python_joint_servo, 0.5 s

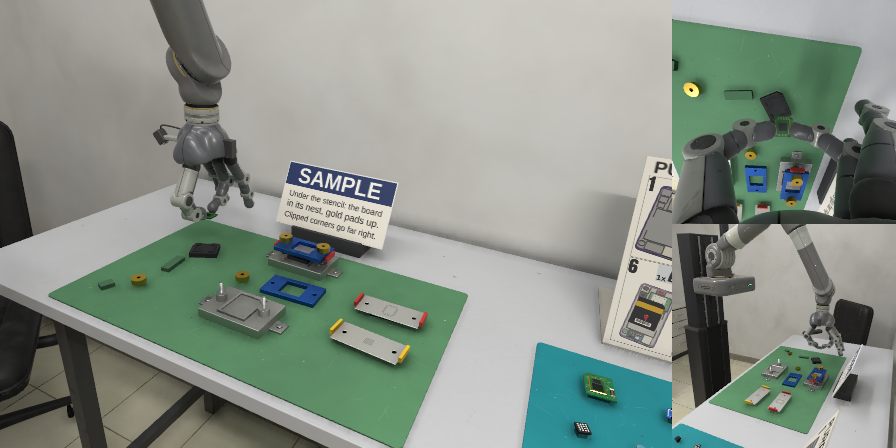R joints -3 53 6 99 -17 33 -6, 606 70 900, 0 0 -100, 98 21 0, 16, tips 0 -22 158, 30 100 173, 0 17 160, -30 100 173. Torso joints 915. Camera 59 -571 1254, 77 49 -41, 56 -83 6
arm.servo_j([-0.050, 0.920, 0.096, 1.732, -0.301, 0.580, -0.112])
arm.gripper.move(0.016)
arm.move_thumb(0.000, -0.022, 0.158)
arm.move_index(0.030, 0.100, 0.173)
arm.move_middle(0.000, 0.017, 0.160)
arm.move_ring(-0.030, 0.100, 0.173)
torso.move(0.915)

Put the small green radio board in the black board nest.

arm.servo_j([0.002, 0.997, 0.157, 1.741, -0.445, 0.502, -0.391])
arm.gripper.move(0.001)
arm.move_thumb(0.000, -0.019, 0.157)
arm.move_middle(0.000, 0.011, 0.157)
